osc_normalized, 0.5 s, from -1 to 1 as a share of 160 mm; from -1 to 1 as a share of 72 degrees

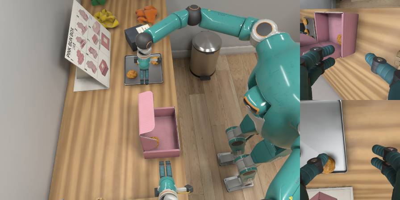R 585 -278 97, 7 -1 -100, 11 99 0, 72, tips 0 -45 145, 12 44 147, -12 43 146. L 573 244 159, -7 -71 -71, 6 70 -71, 50, tips 0 34 146, 12 -33 147, -12 -33 147. Base. Camera 622 529 1115, -4 -54 -84, -99 15 -5

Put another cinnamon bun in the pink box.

[0.251, -0.441, -0.068, 0.006, 0.056, -0.004, -0.14, 0.000, 0.000, 0.000, 0.000, 0.000, 0.000, 0.000, 0.000, 0.000, 0.000, 0.000, 0.000, 0.000, 0.000, 0.000, 0.20, 0.000, 0.000, 0.000, 0.000, 0.000, 0.000, 0.000, 0.000, 0.000, 0.000, 0.000, 0.000]
